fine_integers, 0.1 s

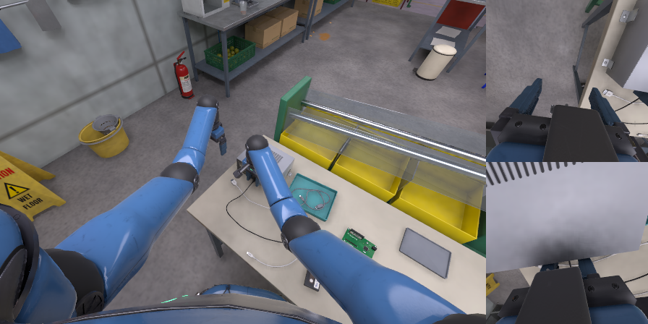R 576 28 846, 0 0 -100, -52 -86 -1, 37. L 690 218 905, 0 0 -100, -51 -86 0, 94. Base. Camera 103 10 1606, 59 8 -80, 14 -99 0
57644,2820,84554,-30209,8439,-40,3723,69043,21787,90532,-30272,8392,-12,9400,0,0,0

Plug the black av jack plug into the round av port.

57543,2854,84837,-30223,8467,-27,3723,69034,21785,90524,-30272,8392,-10,9400,8,-7,-1
